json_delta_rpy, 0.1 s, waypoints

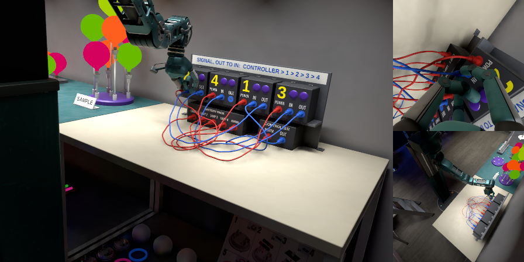R 662 160 132, 57 -2 -82, 82 -2 57, 21, tips 0 30 107, 11 7 150, -12 7 150. Base. Camera -373 -567 367, 80 52 -29, 56 -82 8

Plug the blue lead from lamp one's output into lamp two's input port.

{"arm": {"position": {"x": 1.5, "y": -1.5, "z": 0.3}, "rotation": {"roll": 0.0, "pitch": -0.1, "yaw": 0.0}, "thumb": {"thumb_x": 0.0, "thumb_y": -0.4, "thumb_z": -0.9}, "index": {"index_x": -22.9, "index_y": -12.9, "index_z": -16.9}, "middle": {"middle_x": 22.9, "middle_y": -13.0, "middle_z": -16.9}}}
